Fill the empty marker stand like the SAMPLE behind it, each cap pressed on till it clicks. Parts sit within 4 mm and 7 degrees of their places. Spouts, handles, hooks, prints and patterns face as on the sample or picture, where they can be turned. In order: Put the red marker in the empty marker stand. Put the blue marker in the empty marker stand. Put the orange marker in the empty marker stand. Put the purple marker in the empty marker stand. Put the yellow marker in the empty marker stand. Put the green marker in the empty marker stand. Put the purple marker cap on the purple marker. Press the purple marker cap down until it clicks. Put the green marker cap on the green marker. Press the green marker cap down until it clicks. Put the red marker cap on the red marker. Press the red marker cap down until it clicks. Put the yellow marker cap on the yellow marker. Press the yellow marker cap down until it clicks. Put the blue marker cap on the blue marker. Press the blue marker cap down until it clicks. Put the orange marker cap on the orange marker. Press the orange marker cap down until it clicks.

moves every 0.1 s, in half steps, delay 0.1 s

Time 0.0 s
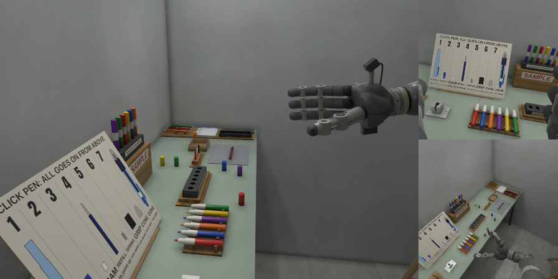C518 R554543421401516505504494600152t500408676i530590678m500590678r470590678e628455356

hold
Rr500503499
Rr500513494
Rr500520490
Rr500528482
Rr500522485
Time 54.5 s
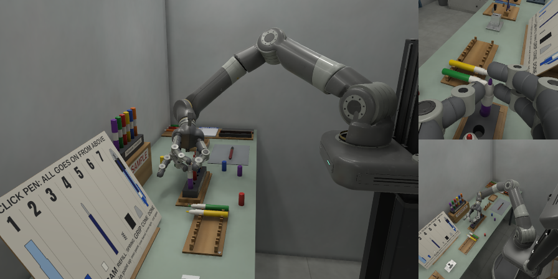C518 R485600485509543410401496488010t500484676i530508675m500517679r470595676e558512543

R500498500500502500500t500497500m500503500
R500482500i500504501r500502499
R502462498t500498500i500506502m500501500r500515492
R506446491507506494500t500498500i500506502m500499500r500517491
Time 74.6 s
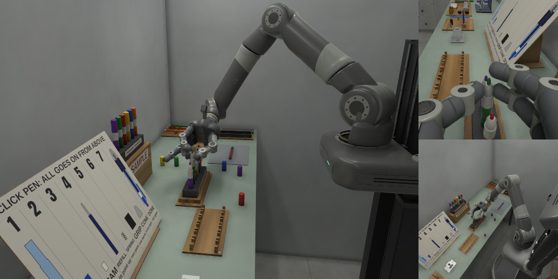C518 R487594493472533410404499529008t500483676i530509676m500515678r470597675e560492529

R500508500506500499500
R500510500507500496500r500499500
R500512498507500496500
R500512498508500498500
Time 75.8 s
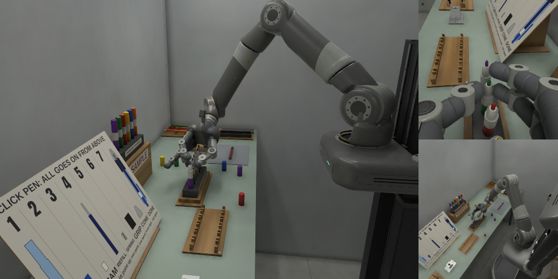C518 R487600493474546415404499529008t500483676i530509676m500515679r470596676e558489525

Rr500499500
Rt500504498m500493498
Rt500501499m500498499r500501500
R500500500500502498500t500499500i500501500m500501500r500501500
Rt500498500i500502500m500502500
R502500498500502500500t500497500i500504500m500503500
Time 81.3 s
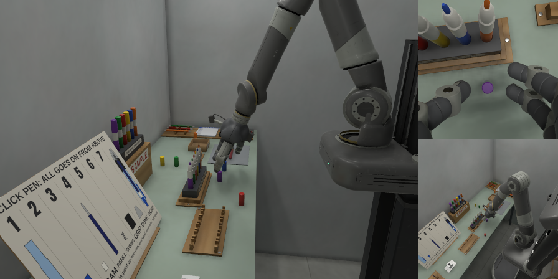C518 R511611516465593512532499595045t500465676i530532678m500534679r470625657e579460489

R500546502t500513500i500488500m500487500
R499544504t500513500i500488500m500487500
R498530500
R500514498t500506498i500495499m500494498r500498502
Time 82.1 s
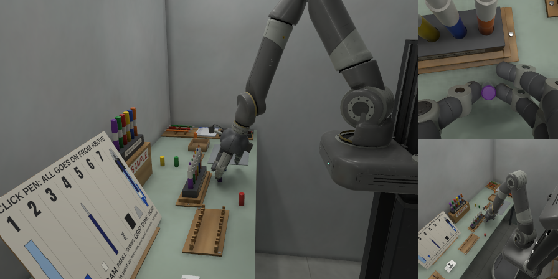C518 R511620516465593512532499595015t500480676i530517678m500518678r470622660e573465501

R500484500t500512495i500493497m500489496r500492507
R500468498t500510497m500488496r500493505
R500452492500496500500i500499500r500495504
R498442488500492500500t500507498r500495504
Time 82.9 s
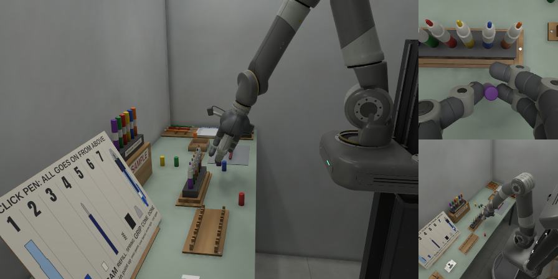C518 R509600508463593507514499599013t500483675i530510675m500519679r470604673e586456482

R484436434502448500500t500504499i500502501m500490497
R474446442502448500500
R465456448502450500500
R458468456502454500500m500491497
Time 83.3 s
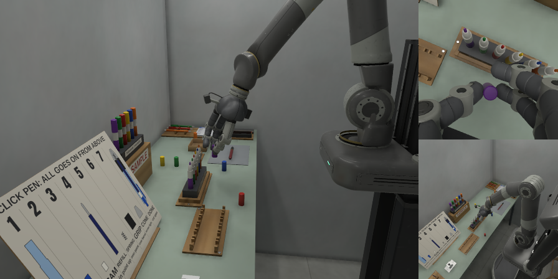C518 R505587494462592495475495597013t500482675i530512676m500519678r470605672e597453476

R452478465502456500500t500504499m500492498
R448486474502458500500t500503499i500501501
R451492482502464502500
R463496487500474502500t500503499i500502500m500493497r500503498
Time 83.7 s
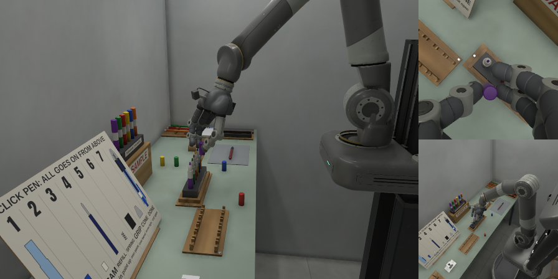C518 R494582487466593485445494583013t500482675i530513676m500519679r470605672e592454478

R476498493500486500500t500502499i500502500r500504497
R489500498500494500500r500506496
Rt500503499
Rt500505499i500499500m500492498
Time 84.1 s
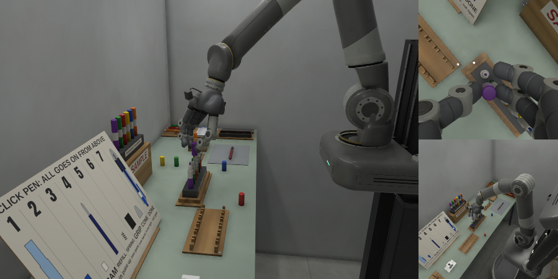C518 R490582485468593482437493577014t500481676i530514677m500518678r470606671e587456479

R500500500t500507497i500497499m500491497r500502498
R497502496
R490508490t500506498r500499500
R483516485
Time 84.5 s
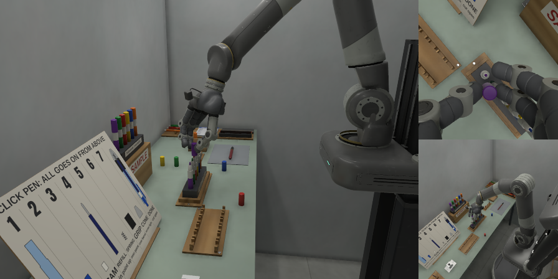C518 R489582485467593482437493577013t500482675i530512676m500518678r470605672e586456479

R483526485
R487534488i500501501m500492497
R495534495t500505498
R500530500t500505499
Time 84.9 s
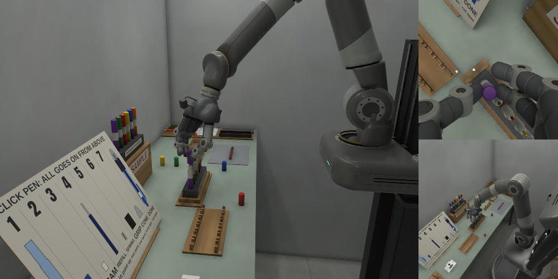C518 R486589482468593482437493577013t500482675i530512676m500518678r470602674e581458480

R500524502t500504499m500493497
R500518500
R500508500t500504499i500501500m500493498r500507496
Rr500508495
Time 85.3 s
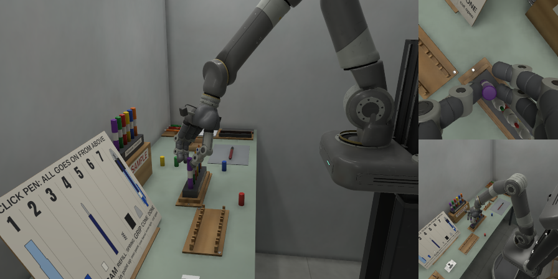C518 R486593482467593482437493577014t500481676i530513677m500518678r470602674e577459482

R502500500t500503499m500494498
Rr500506496
Rt500502499m500496498r500502499
Rt500501500m500499500r500498501
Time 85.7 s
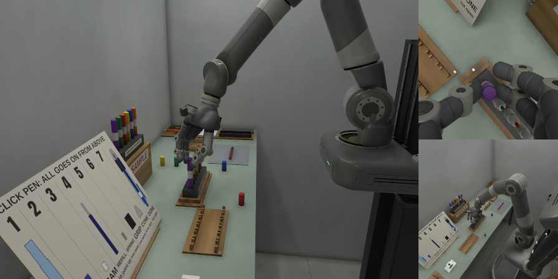C518 R486593482467593482437493577014t500481676i530514677m500518678r470609670e577459482

R500500500500498500500t500499500i500501500m500501500r500497502
Rt500497500i500503500m500502500
R500500500500498500500t500496500i500504500m500503500
R500500500500498500500t500494500i500506500m500505500r500501499
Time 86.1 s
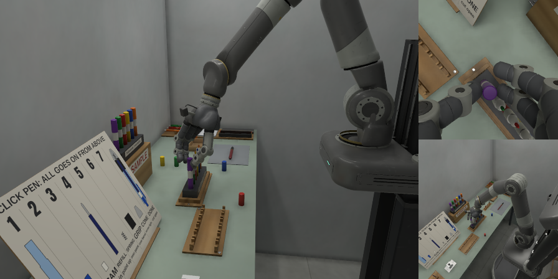C518 R486593482468593481436493576018t500479676i530516677m500521678r470607671e577459482

R500496500500498500500t500492500i500509501m500506500r500509494
R500484500500500500500i500508501r500513490
R497470505498502500500t500496500i500506501r500514489
R490462512495502497500r500510492
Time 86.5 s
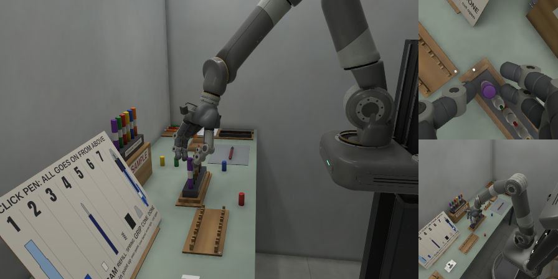C518 R486591482468593481436493576030t500472676i530524678m500526679r470615665e578459482

R482468522490502492500r500507494
R477486527488502490500
R479502525490502490500
R488510513r500503497
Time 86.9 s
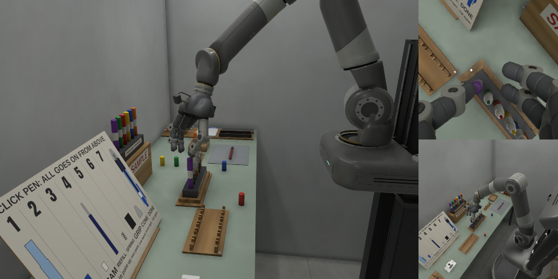C518 R482586487472593475437502578032t500471676i530526678m500526679r470622659e577459483

R496514503498500498500
R502522498
R502530498
R504536497
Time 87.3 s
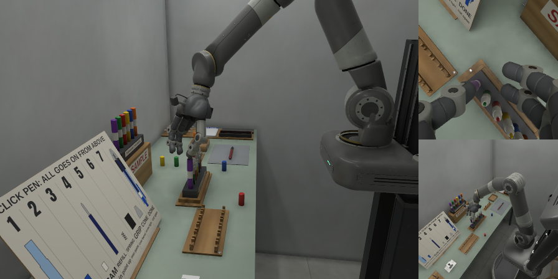C518 R481588487474593472437505578031t500473675i530526678m500527679r470622659e573461486

R504542499
R502542500t500497502
Rt500495503
Rt500495504
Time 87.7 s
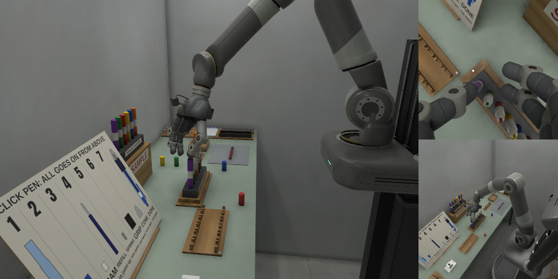C518 R482588487475592471437508578029t500474673i530526678m500527679r470622659e572462487

Rt500494504
R498536500t500487505i500507500m500506500
R498520500t500485505
R497498505t500484505
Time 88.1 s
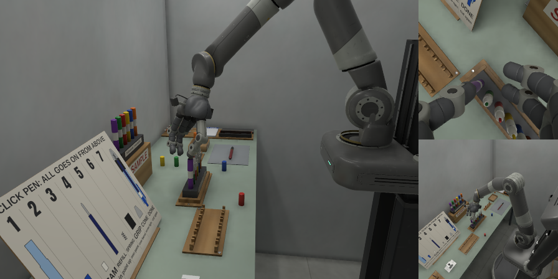C518 R482588487475592470437508578035t500470674i530529678m500529679r470622659e572462487

R492468520507504505500t500488503
R487446546505510505500t500496500
R483458583505516505500t500504498
R475492614503524504500t500507498
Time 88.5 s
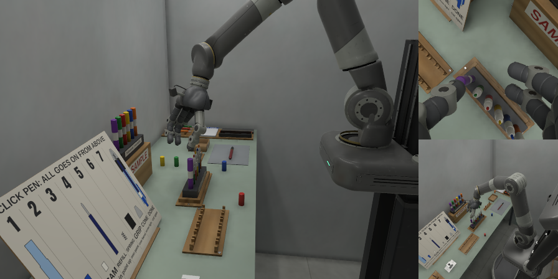C518 R480581495472593474441505581051t500458678i530533678m500532679r470622659e575461486

R471516623501528504500
R474530620501530504500
R478546611503532505500
R479564603503534505500
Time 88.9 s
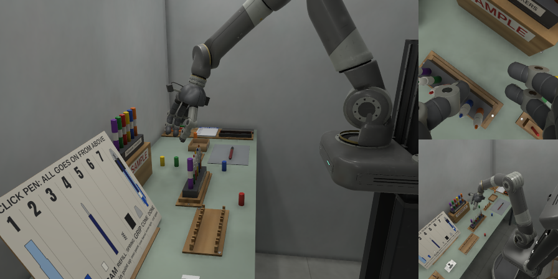C518 R473586524465592483463502593045t500464676i530533678m500532679r470622659e568466495

R478578599501536506500
R480584592501536506500e458544552
R484578581503534504500e463544547
R485566566503528504500e467540536
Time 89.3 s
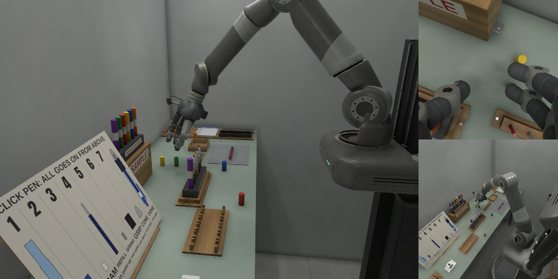C518 R470602543460591492485501599045t500464676i530533678m500532679r470622659e560473503

R489546545503520504500e476530523
R494528528503512504500
R498512511
hold
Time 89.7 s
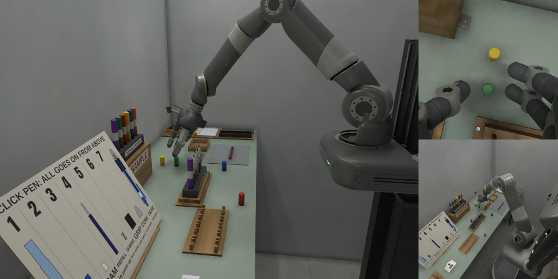C518 R468611552458591499498500600045t500464676i530533678m500532679r470622659e555480509

R500500498500502500500
hold
hold
R500524500t500506499i500494500m500493499r500502498
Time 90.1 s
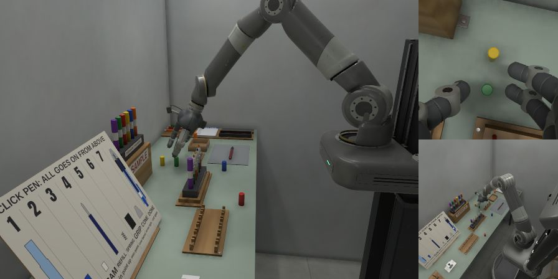C518 R468611552457590499499500600045t500464676i530533678m500532679r470622659e555480510

R500548500t500513499i500488500m500487499
R500548502t500512500m500487500
R500532500t500512500i500488500m500489500r500503497
R502516498t500504500i500495500m500495500
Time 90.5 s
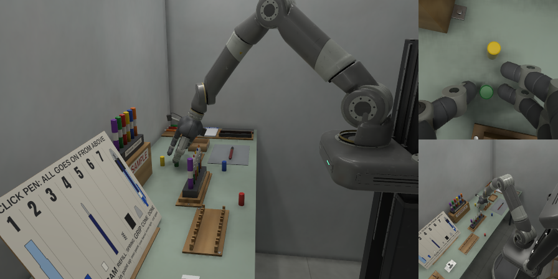C518 R468620552458591499499500600020t500476676i530521678m500520678r470621660e552485514

Rt500505500i500495500m500496500
Rt500503499i500498499m500497499
Rt500509497i500494498m500493498r500501499
R500496500t500513494i500490496m500488495r500496503
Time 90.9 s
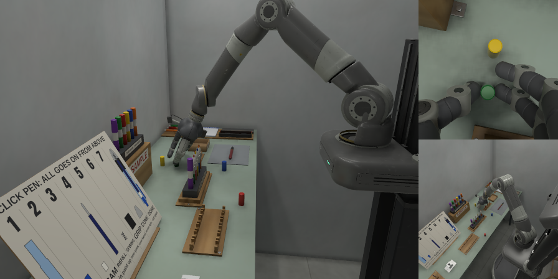C518 R468620552457590499499500600015t500479676i530517678m500518678r470621661e552485514

R500482500t500512495i500492497r500493506
R500464498500498500500t500510496m500487495r500493506
R501438485502494500500t500508498r500495504
R503422465502488500500r500495503
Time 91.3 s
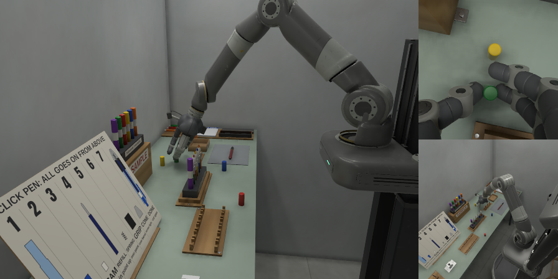C518 R468615552457590499498500600012t500482674i530509674m500518678r470613667e554483512

R504420434502474502500t500507498
R509430408502464500500i500500501r500498501
R509436396502460500500t500506498i500501501m500489496r500495503
R508438392500458500500r500494504
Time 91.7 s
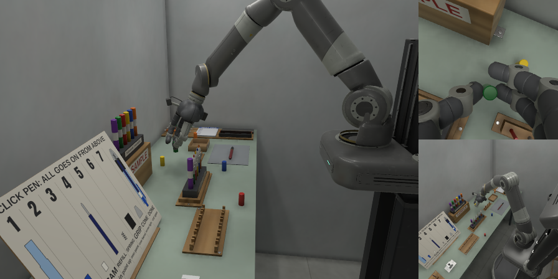C518 R469598536458590492477498597013t500482675i530509675m500518678r470608670e561472503

R516444392500456500500t500505499i500502501m500490497r500494503
R528450398502454502500t500504499
R541460405502454502500i500502501m500491497
R553470413500456500500t500504499i500502500r500496502
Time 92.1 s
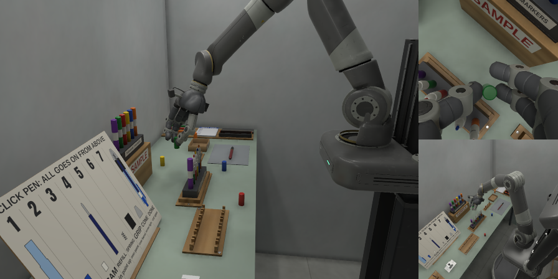C518 R475585510462590479443495582013t500481675i530510676m500518679r470601674e574462493

R562480424500458500500t500503499m500492497r500495502
R563490438500460500500t500502499i500502500
R550496457500470500500i500502501r500497501
R533500473500482498500t500503499i500501501m500491497
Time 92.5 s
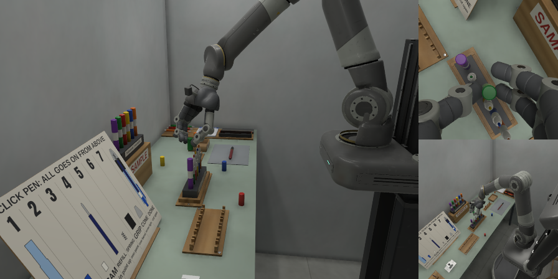C518 R488582496468590471423493563014t500480675i530512676m500518678r470596676e582458489

R516502488500490498500t500505498i500499500r500499500
R505500497t500506498m500491497
hold
R500500500
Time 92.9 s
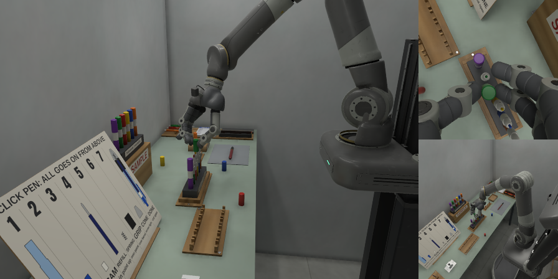C518 R490582494470590469420494560013t500481675i530512676m500517678r470595676e583458489

R498502498
R492508489
R484516483
R484524481
